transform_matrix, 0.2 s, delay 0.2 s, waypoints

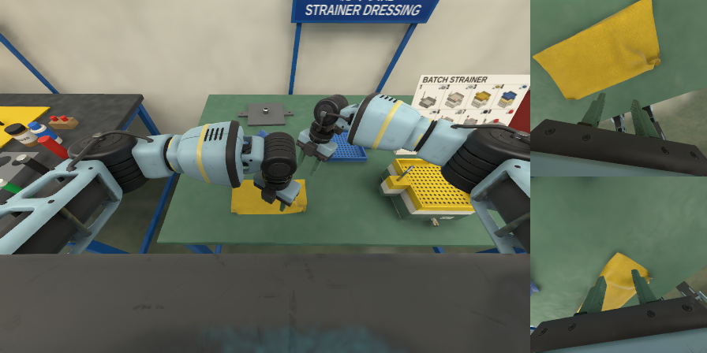R 530 -143 91, -16 16 -97, -69 -72 0, 45. L 391 -29 102, 2 -1 -100, -57 -82 0, 45. Base. Head 0 54. Camera 149 0 572, 58 0 -81, 0 -100 0
right matrix: 0.706 -0.689 -0.164 0.530 -0.671 -0.725 0.155 -0.143 -0.226 0.001 -0.974 0.091; gripper: 0.045
left matrix: 0.820 -0.572 0.021 0.391 -0.572 -0.820 -0.011 -0.029 0.023 -0.003 -1.000 0.102; gripper: 0.045
base: 0.000 0.000 0.000
head: -0.001 0.951

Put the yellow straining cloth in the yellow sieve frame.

right matrix: 0.860 -0.469 -0.201 0.530 -0.457 -0.883 0.104 -0.103 -0.226 0.003 -0.974 0.081
left matrix: 0.921 -0.378 0.091 0.401 -0.377 -0.926 -0.024 -0.024 0.093 -0.012 -0.996 0.087
base: 0.000 -0.001 0.001
head: -0.003 0.950
